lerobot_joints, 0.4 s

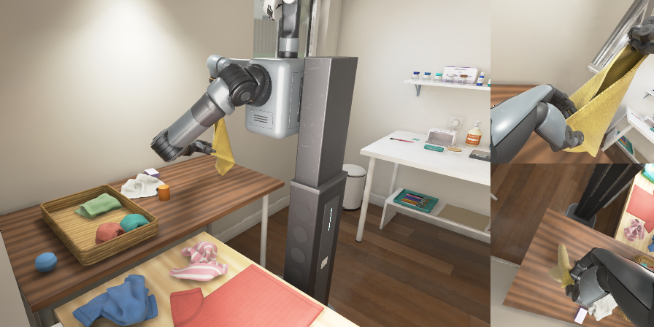R joints 76 55 -65 125 84 -94 -78, 506 -87 1093, 67 -22 -71, -68 21 -71, 0, tips 17 41 121, 24 56 124, 6 56 123, -13 53 121. L joints 32 37 -50 87 122 -39 -4, 499 -53 905, -50 -79 -34, -85 53 0, 34, tips 17 -22 124, 26 -72 125, 6 -72 125, -15 -72 121. Torso joints 723. Base. Camera -560 910 1378, 61 -70 -36, -75 -66 2
{"right_j1.pos": 76.1, "right_j2.pos": 55.3, "right_j3.pos": -65.4, "right_j4.pos": 124.9, "right_j5.pos": 83.9, "right_j6.pos": -94.0, "right_j7.pos": -78.0, "right_grip.pos": 0, "right_thumb_x.pos": 16.8, "right_thumb_y.pos": 41.0, "right_thumb_z.pos": 121.4, "right_index_x.pos": 24.3, "right_index_y.pos": 55.8, "right_index_z.pos": 123.7, "right_middle_x.pos": 5.6, "right_middle_y.pos": 56.3, "right_middle_z.pos": 123.3, "right_ring_x.pos": -13.1, "right_ring_y.pos": 53.1, "right_ring_z.pos": 121.1, "left_j1.pos": 32.5, "left_j2.pos": 37.1, "left_j3.pos": -49.7, "left_j4.pos": 87.1, "left_j5.pos": 122.4, "left_j6.pos": -39.4, "left_j7.pos": -4.1, "left_grip.pos": 35, "left_thumb_x.pos": 16.9, "left_thumb_y.pos": -21.5, "left_thumb_z.pos": 123.6, "left_index_x.pos": 25.8, "left_index_y.pos": -71.8, "left_index_z.pos": 124.5, "left_middle_x.pos": 5.6, "left_middle_y.pos": -71.9, "left_middle_z.pos": 124.8, "left_ring_x.pos": -14.8, "left_ring_y.pos": -72.2, "left_ring_z.pos": 120.9, "t1.pos": 722.7, "forward.pos": 0.0, "left.pos": 0.0, "turn_left.pos": 0.0}

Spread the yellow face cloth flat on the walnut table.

{"right_j1.pos": 76.1, "right_j2.pos": 55.3, "right_j3.pos": -65.3, "right_j4.pos": 124.9, "right_j5.pos": 83.9, "right_j6.pos": -94.0, "right_j7.pos": -78.0, "right_grip.pos": 0, "right_thumb_x.pos": 18.0, "right_thumb_y.pos": 48.1, "right_thumb_z.pos": 118.9, "right_index_x.pos": 24.3, "right_index_y.pos": 50.2, "right_index_z.pos": 121.7, "right_middle_x.pos": 5.6, "right_middle_y.pos": 56.0, "right_middle_z.pos": 123.0, "right_ring_x.pos": -13.2, "right_ring_y.pos": 53.0, "right_ring_z.pos": 121.1, "left_j1.pos": 32.7, "left_j2.pos": 36.7, "left_j3.pos": -49.6, "left_j4.pos": 86.5, "left_j5.pos": 122.4, "left_j6.pos": -39.6, "left_j7.pos": -4.2, "left_grip.pos": 30, "left_thumb_x.pos": 16.9, "left_thumb_y.pos": -26.5, "left_thumb_z.pos": 123.6, "left_index_x.pos": 25.8, "left_index_y.pos": -69.8, "left_index_z.pos": 124.5, "left_middle_x.pos": 5.6, "left_middle_y.pos": -69.9, "left_middle_z.pos": 124.8, "left_ring_x.pos": -13.8, "left_ring_y.pos": -66.2, "left_ring_z.pos": 120.9, "t1.pos": 722.7, "forward.pos": 0.0, "left.pos": 0.0, "turn_left.pos": 0.0}
